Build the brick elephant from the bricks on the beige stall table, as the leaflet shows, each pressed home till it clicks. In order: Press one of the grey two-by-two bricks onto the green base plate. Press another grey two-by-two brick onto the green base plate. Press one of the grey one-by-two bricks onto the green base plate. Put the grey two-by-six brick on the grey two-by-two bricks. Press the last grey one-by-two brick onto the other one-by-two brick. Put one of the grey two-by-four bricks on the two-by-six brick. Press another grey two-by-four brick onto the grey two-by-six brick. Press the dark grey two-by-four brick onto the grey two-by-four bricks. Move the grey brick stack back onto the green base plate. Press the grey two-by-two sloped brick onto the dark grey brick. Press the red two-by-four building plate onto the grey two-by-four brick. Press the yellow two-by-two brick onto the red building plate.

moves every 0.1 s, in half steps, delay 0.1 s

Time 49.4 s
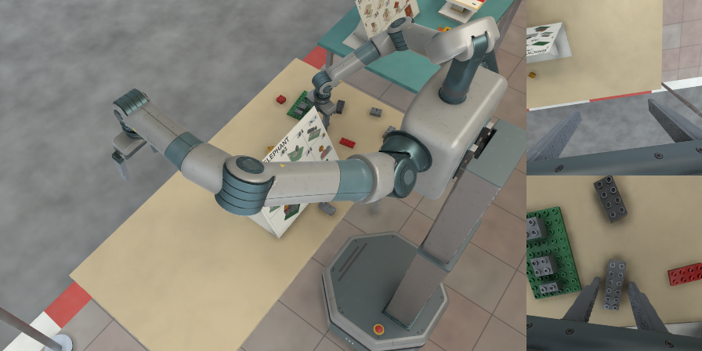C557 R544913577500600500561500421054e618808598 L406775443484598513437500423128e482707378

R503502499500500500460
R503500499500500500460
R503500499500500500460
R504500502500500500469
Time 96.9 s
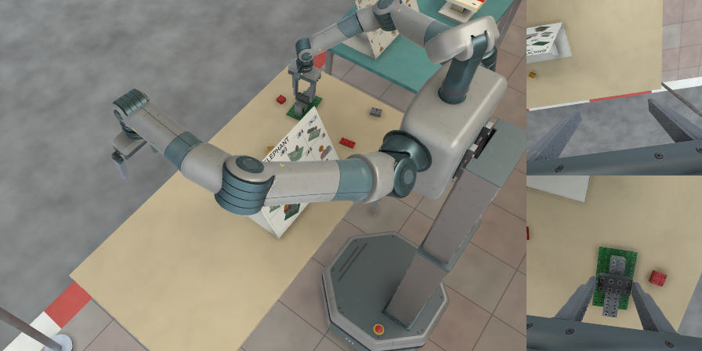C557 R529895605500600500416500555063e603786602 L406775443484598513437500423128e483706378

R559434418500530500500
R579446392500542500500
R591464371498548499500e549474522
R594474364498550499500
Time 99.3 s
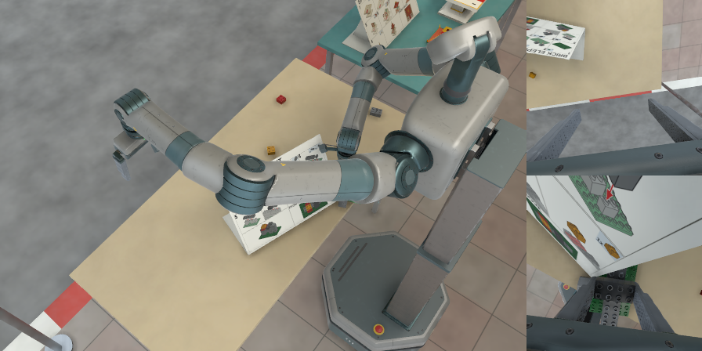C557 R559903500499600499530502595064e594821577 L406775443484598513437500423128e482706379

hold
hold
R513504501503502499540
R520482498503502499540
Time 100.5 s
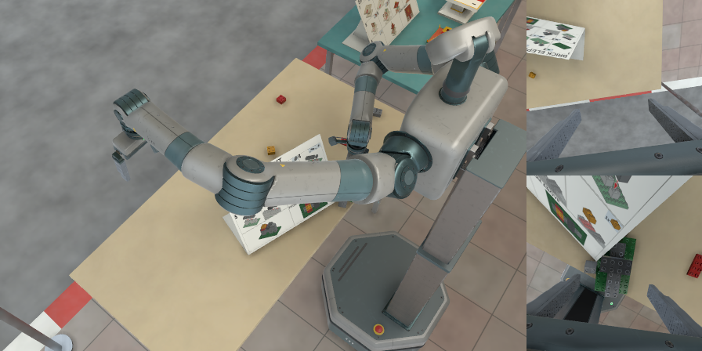C557 R567889498500600500531500595128e593818579 L406775443484598513437500423128e482707378

hold
hold
hold
hold
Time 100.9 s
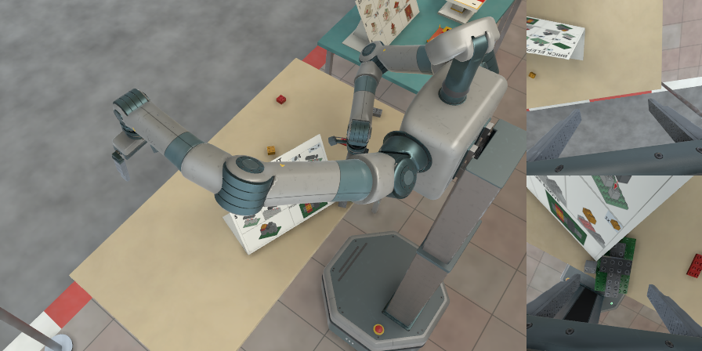C557 R567889498500600500531500595128e592818579 L406775443484598513437500423128e483707378

hold
R507484499
R517466496
R530434491
R539410488
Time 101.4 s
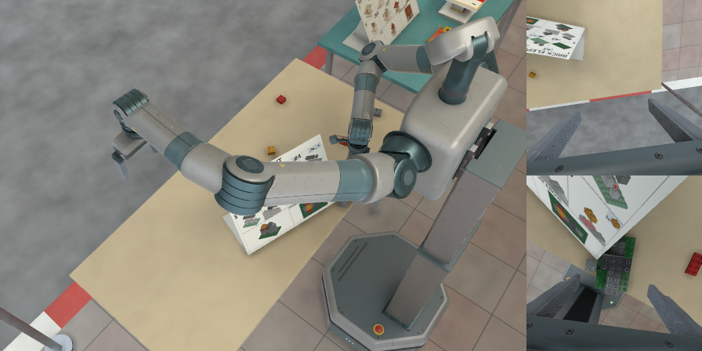C557 R568886498500600500531500595128e592817579 L406775443484598513437500423128e482707378

R544402488e470470501
R541410489e459456500
R532432491e454448501
R522452494e461452501
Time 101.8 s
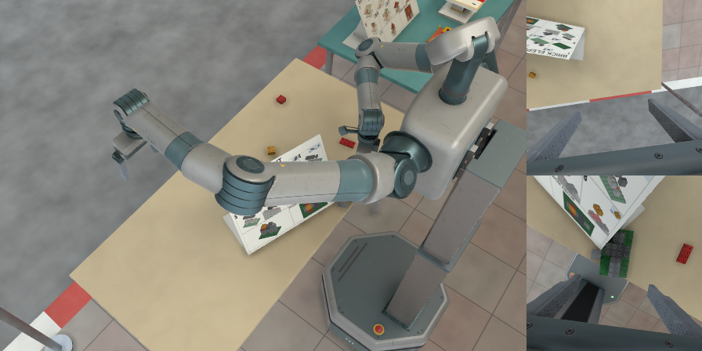C557 R574871496499600500531500595128e588813579 L406775443484598513437500423128e483707378

R514474497e476468501
Re488482502
hold
hold
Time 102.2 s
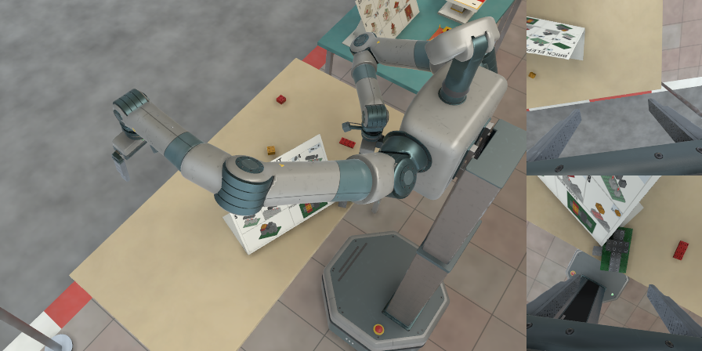C557 R576867495500600500531500595128e583807579 L406775443484598513437500423128e482706378

hold
hold
R497518501500500500460
R490540503500500500460
R481580505500500500460
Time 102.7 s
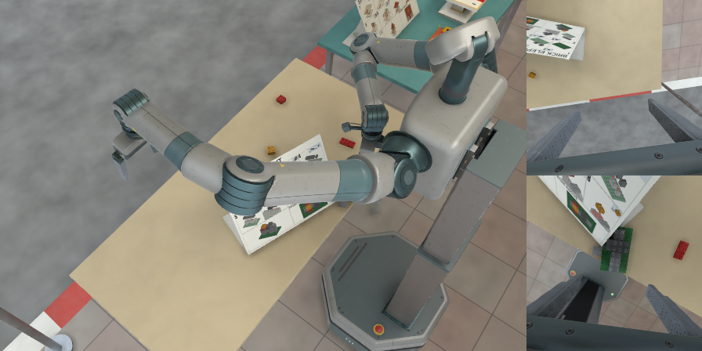C557 R576868495500600500531500595109e583807579 L406775443484598513437500423128e482706378

R471610508500500500461e536538502
R468622511e535540499
R470612509e528534496
R477584508
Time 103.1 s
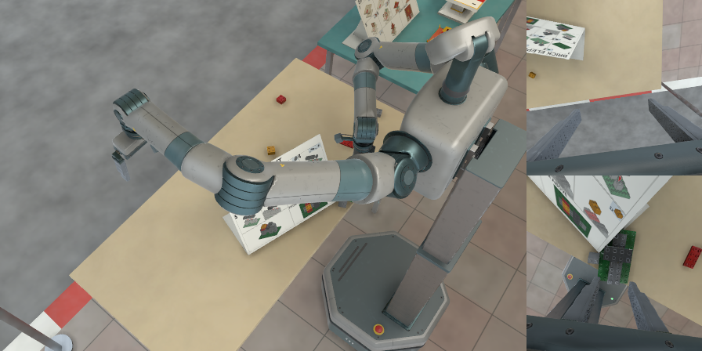C557 R571885497501600500531500595054e588813579 L406775443484598513437500423128e482706378

R485556505
R492530503
hold
hold
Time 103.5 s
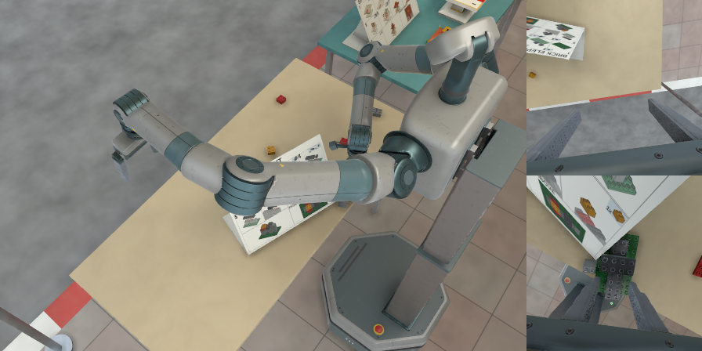C557 R568895497501600500531500595054e591817578 L406775443484598513437500423128e482706378

hold
hold
R504518500498498504500
R504540502498498506500
R506558502498498506500
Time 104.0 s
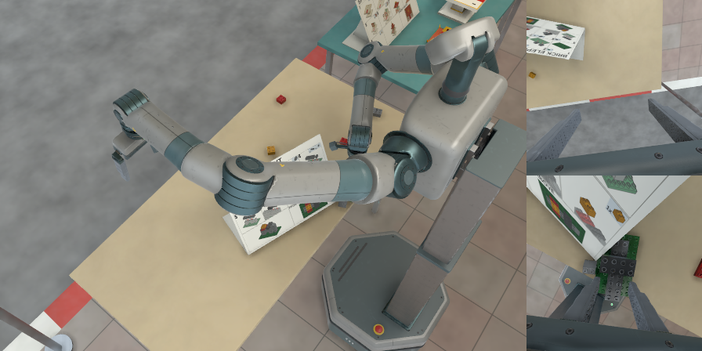C557 R568896497500600500530500595054e591817578 L406775443484598513437500423128e482706378

R503562503
R503550499e512518492
R502536501
R503520499
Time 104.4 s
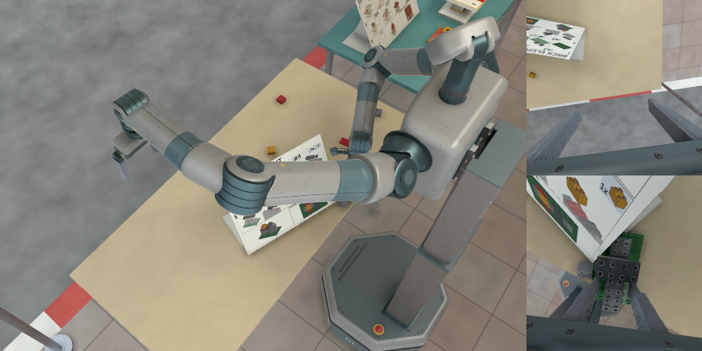C557 R568906498498600499530502595054e595822578 L406775443484598513437500423128e482706378

hold
hold
R502498501
R502498501501500503460
R502498501501500503460
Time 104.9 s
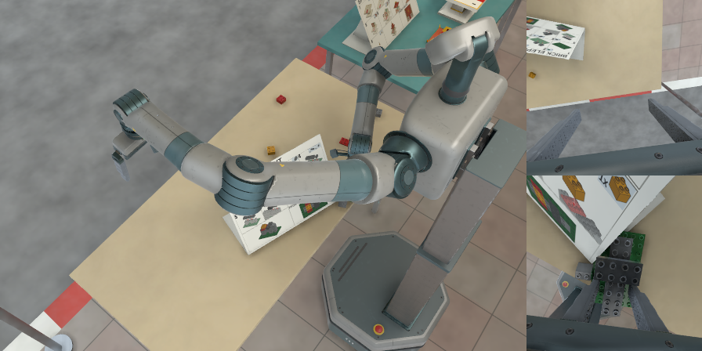C557 R568908498498600499530502595054e596823577 L406775443484598513437500423128e482706378

R503498499500500500460
R503498499500500500490
R502498501500500500490
R505496504500500500490
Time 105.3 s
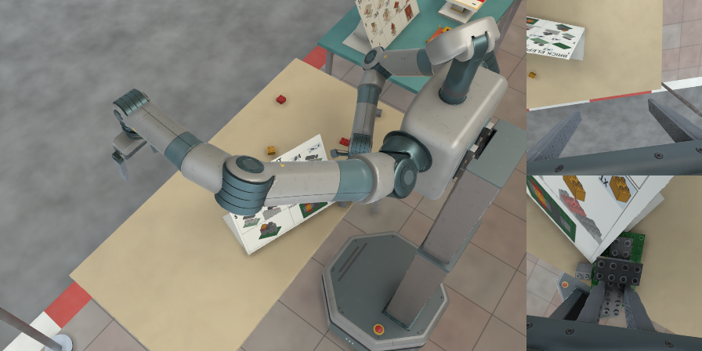C557 R568908498497600499530501595031e596823577 L406775443484598513437500423128e482706378

R510494508
R515490517
R522486524
R533478535
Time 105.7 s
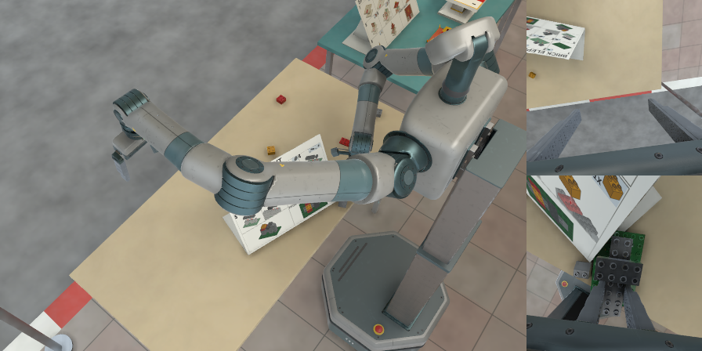C557 R569907499498600499530502595031e597822578 L406775443484598513437500423128e482706378

R540470544e534470544
R548458552501500498500e535462551
R551452555502500496500e533454552
R547452549
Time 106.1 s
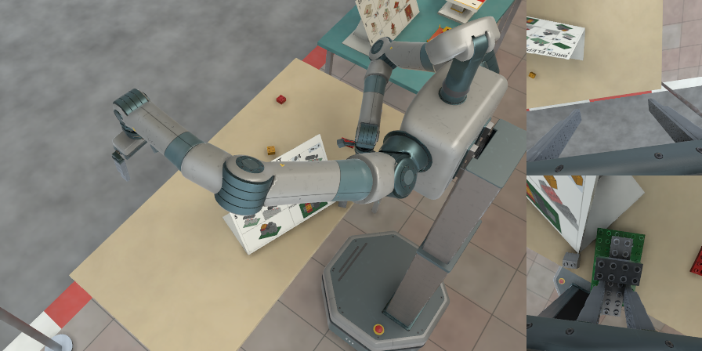C557 R576902506498600499530501595031e602818585 L406775443484598513437500423128e482706378

R539456542
R524470525
R514482512
hold
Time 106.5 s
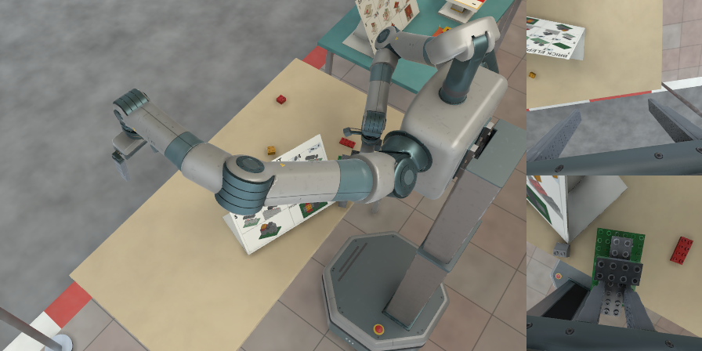C557 R581895513499600500530501595031e608812592 L406775443484598513437500423128e482707378

hold
hold
hold
R494498515500494500500
R486498533500488500500
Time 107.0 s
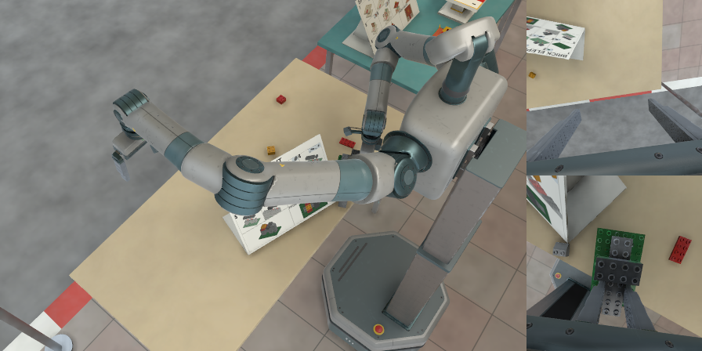C557 R582895513499600500530500595031e608812592 L406775443484598513437500423128e482707378

R469498570500476500500e509440536
R455500600500464500500e513416548
R442498627500454500500e516396556
R434498640500448500500e516394552
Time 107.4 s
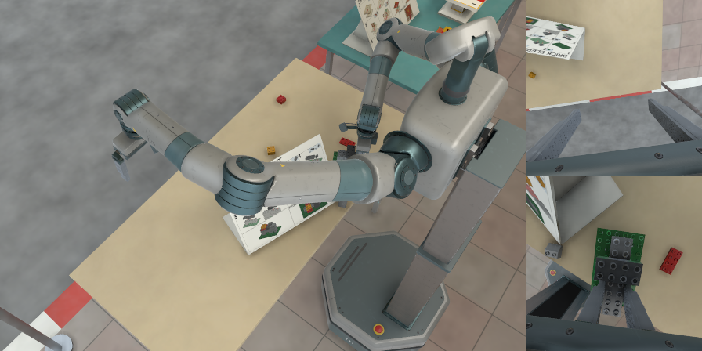C557 R577895522500600500519500598031e609804597 L406775443484598513437500423128e482707378

R431496647502446501500e515400543
R431496649501446503500e512410533
R431496649501446503500e509422525
R431496649501444503500e503432519
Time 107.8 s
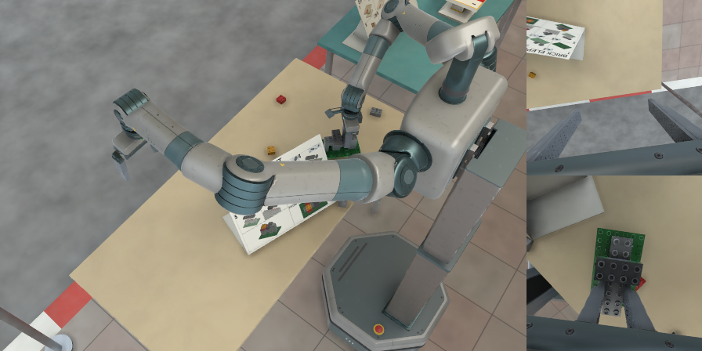C557 R566895545500600500489500599031e612788605 L406775443484598513437500423128e482706378

R431496649502444501500e495444511
R430496651502444501500e489454506
R431498649502444501500e482464501
R431498649501444503500
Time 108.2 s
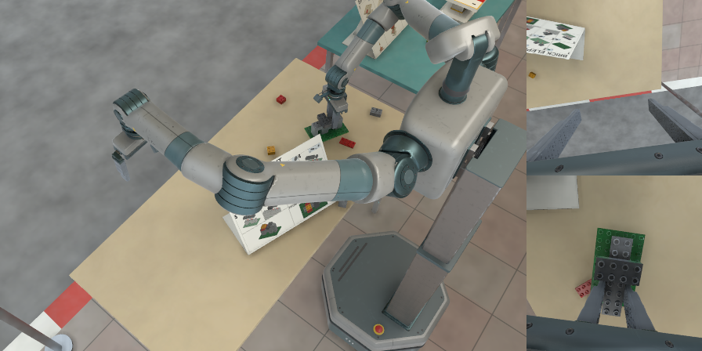C557 R554895570500600500459500591031e612777607 L406775443484598513437500423128e482706378

R431496649501444503500
R431498647501446503500
R437506638502448501500
R444520622502454501500
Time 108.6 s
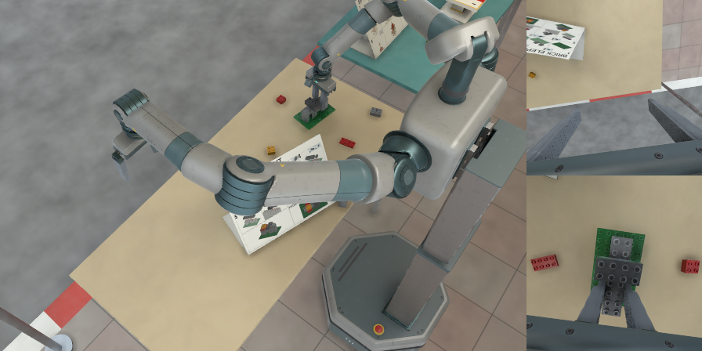C557 R542895594500600499433500574031e609775607 L406775443484598513437500423128e483707378

R458538593502464501500
R473554560502476501500
R490556530502486501500
R498548510
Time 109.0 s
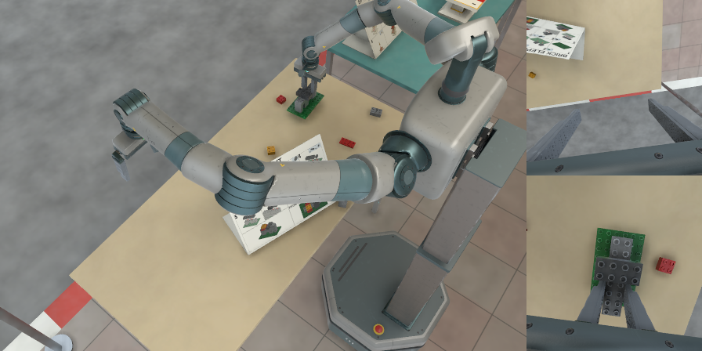C557 R534900612500600499418501557031e603783603 L406775443484598513437500423128e483707378

R502532501
R503518497
R503510499
hold
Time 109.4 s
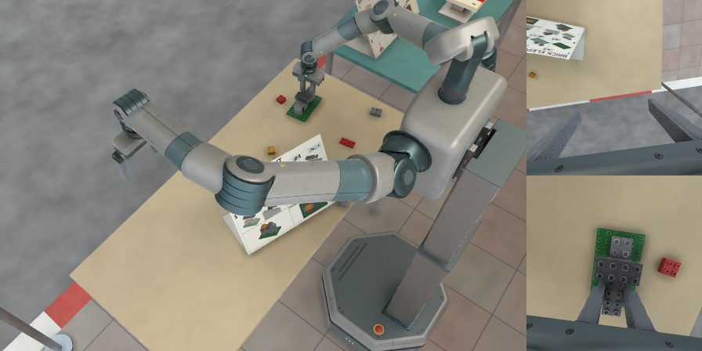C557 R533907613500600500416500555031e601788600 L406775443484598513437500423128e483707378

R503502499
hold
hold
R504500500500500500521
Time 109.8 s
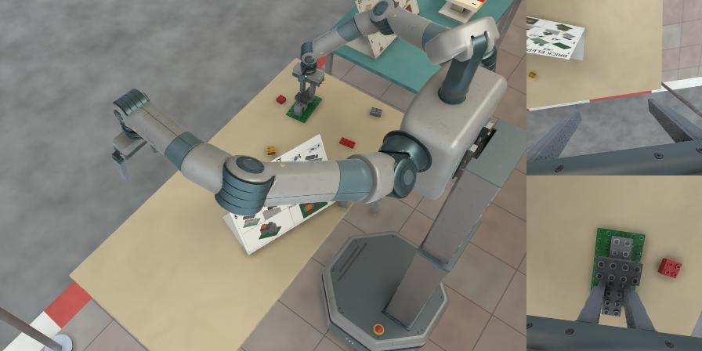C557 R533908613500600500416500555031e601789600 L406775443484598513437500423128e483707378

hold
hold
hold
R503488499
R503468499
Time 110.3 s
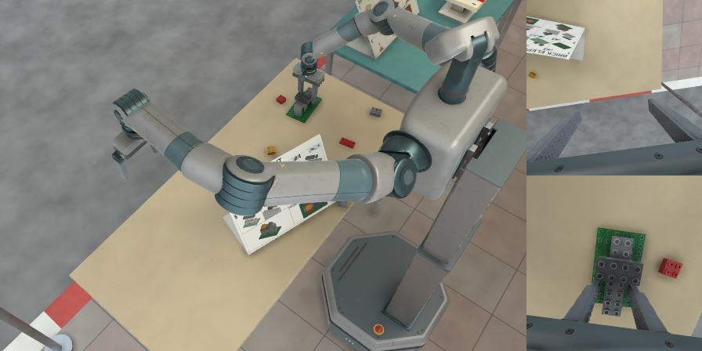C557 R533908613500600500416500555052e601789600 L406775443484598513437500423128e483707378

R504434500
R506394496500502500503e519424527
R514372482500506500500
R527372459500512500500
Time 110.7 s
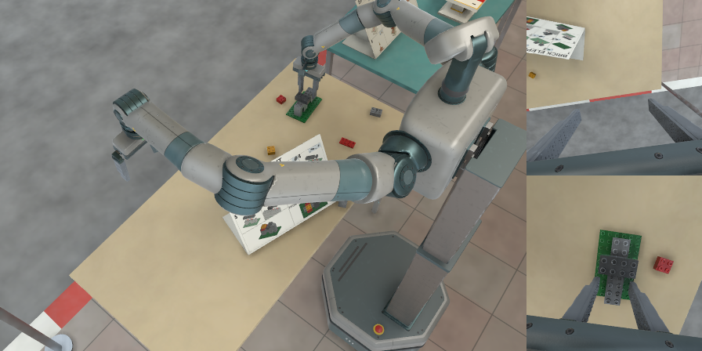C557 R533897613500600500417500555055e603783603 L406775443484598513437500423128e483707378

R548398429500520500500
R567428400500528500500
R582458378498534499500
R590480364498538499500e540476514
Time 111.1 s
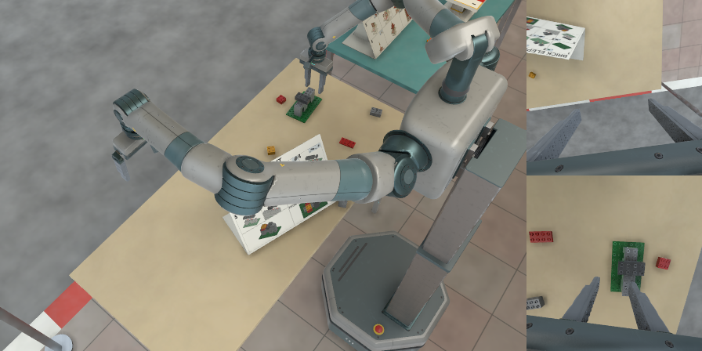C557 R541881601499600501424499564055e612767608 L406775443484598513437500423128e483706378

R594492359498540499500e527486509
R593498357498540499500e519498506
R595500357498542499500
R594500355498542499500
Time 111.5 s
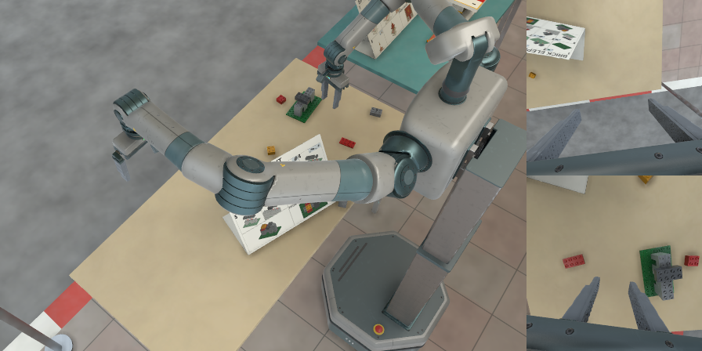C557 R555879579499600501440498580055e618764611 L406775443484598513437500423128e483707378

R596500355498542499500
R595500357498540499500e495554491
R591500356498540499500e480562485
R584500353498542499500e465572479
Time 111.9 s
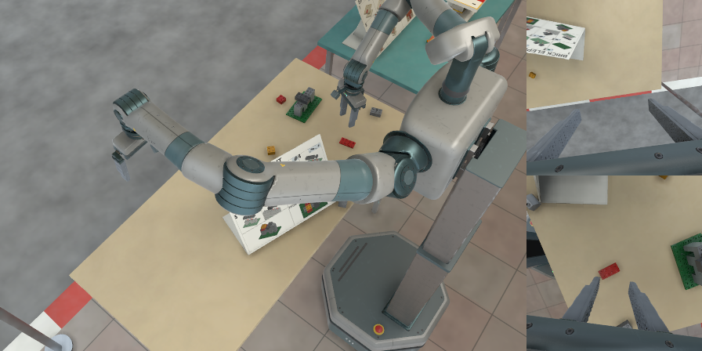C557 R571879555499600501460499592055e620770611 L406775443484598513437500423128e483707378

R566500348498544499500e441588465
R543500342498546499500e415602448
R511500340498546499500e388606426
R479498340498546499500e370602406
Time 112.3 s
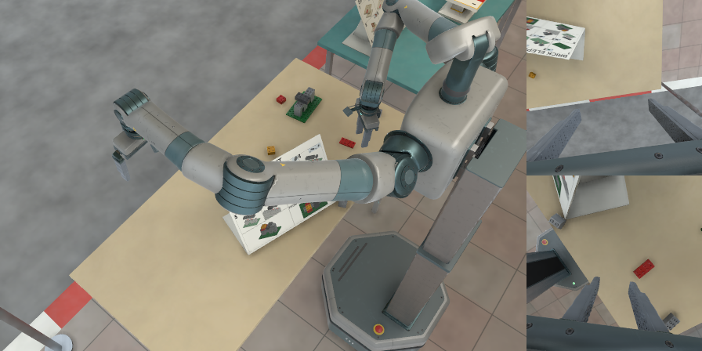C557 R581879530500600501484499599055e612783606 L406775443484598513437500423128e482707378

R451498344500544500500e363592390
R435500346500542500500e366582378
R430510355500540500500e385576375
R430526364497538501500e408572381
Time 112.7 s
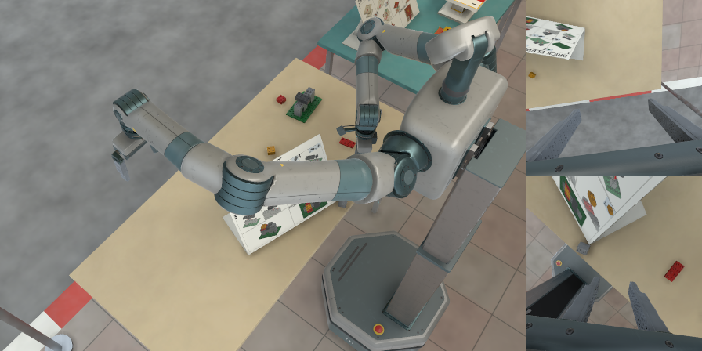C557 R573879504501600501508499600055e590800589 L406775443484598513437500423128e482706378

R441552385497532501500
R454584412499524502500
R470604442499516502500
R485614468
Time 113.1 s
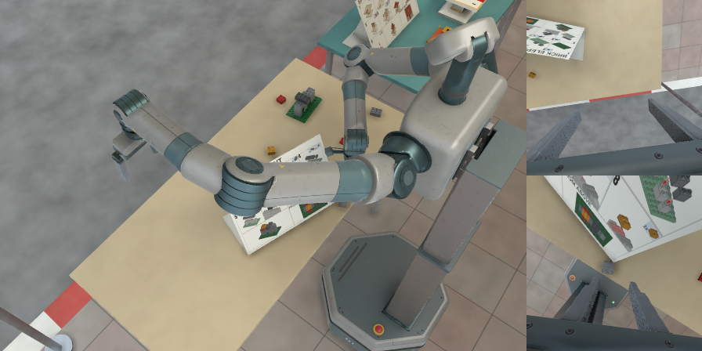C557 R563889486501600501526499597055e577812570 L406775442484598513437500423128e483706378

R495602487499504502500e522548477
R501578498
R501546503
R502522501
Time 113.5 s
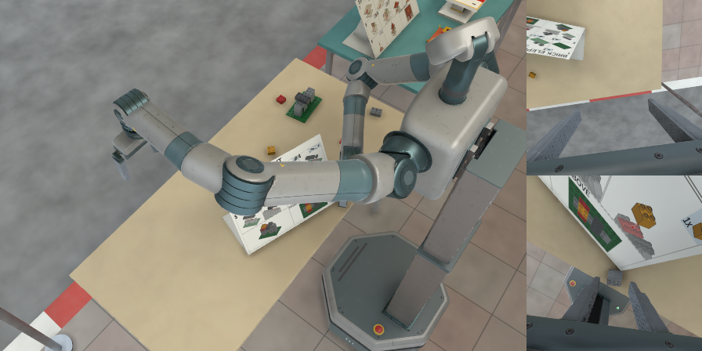C557 R561905483501600501529499596055e580822564 L406775443484598513437500423128e483706378

hold
hold
hold
R503512503499502502500
R501526503
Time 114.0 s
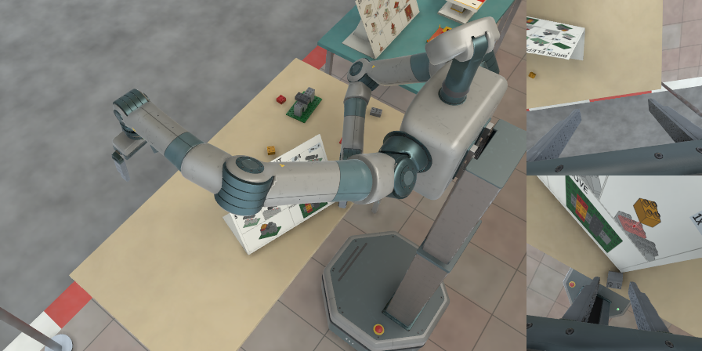C557 R561907483501600500529499596055e581823563 L406775443484598513437500423128e482706378

R501538503
R502536501
R504528502
R502516501
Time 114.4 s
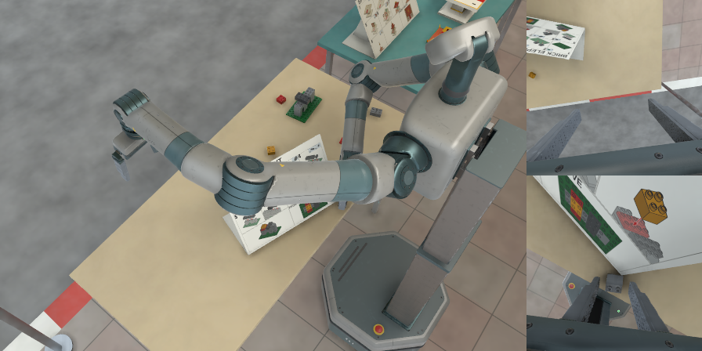C557 R561912483500600500530500596055e583825563 L406775443484598513437500423128e483706378

R502508501
R502502501499500502460
R503500499499500502460
R503498499500500500461
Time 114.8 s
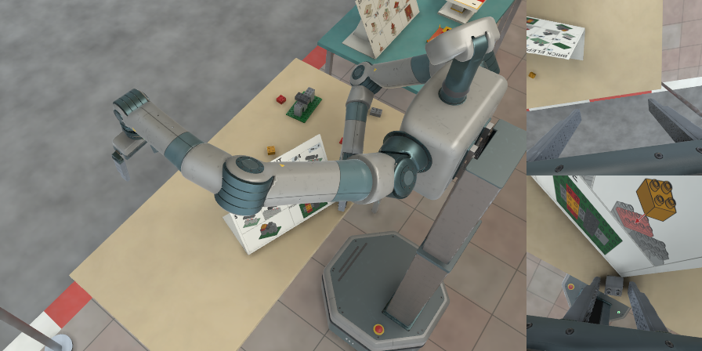C557 R561914483500600500530500596039e583826562 L406775443484598513437500423128e483706378

hold
R502496501
R503480503
R507462509499498502500e491476518
